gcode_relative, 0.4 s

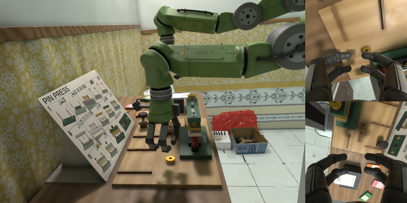R 456 -207 199, -3 13 -99, 97 26 0, 37, tips 18 -27 131, 18 27 131, -18 26 131, -18 -26 130. L 459 158 85, 0 1 -100, -32 -95 -1, 21, tips 19 19 131, 18 -18 131, -18 -19 131, -18 19 131. Base. Camera 393 753 420, 14 -94 -31, -99 -12 -9

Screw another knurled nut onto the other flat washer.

T1 G91 G1 X25.8 Y-41.9 Z-1.8 A-6.0 B-1.4 C0.1 S37.4
T2 G91 G1 X-8.2 Y-30.9 Z-42.2 A-0.1 B0.2 C22.5 S21.2
